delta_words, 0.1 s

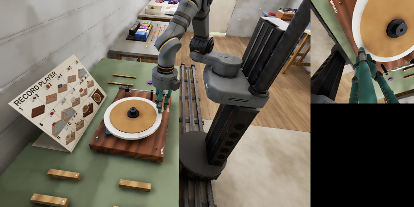R 55 501 547, 0 100 0, -97 0 -22, 24. Base. Camera 651, 4 66 75, 100 -6 0

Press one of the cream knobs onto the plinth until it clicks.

R away 1 tipaway 0 close 22 B501551500
